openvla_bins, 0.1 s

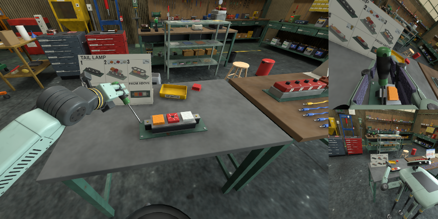R -183 -70 514, 15 -26 96, 84 -47 -26, 32. Base. Head -7 40. Camera 496, 0 -77 -64

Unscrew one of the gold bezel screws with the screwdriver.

137 125 124 142 135 147 57 128 128 128 128 128
